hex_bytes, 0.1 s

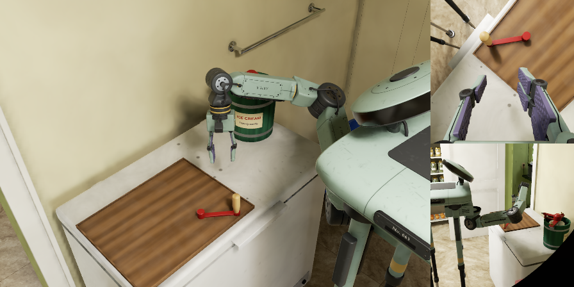R -14 892 1062, 1 97 -24, -100 3 8, 52. Base. Camera 1067, -3 62 78, 100 4 0

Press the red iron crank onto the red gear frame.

8978AE8DD80380479290E800800800
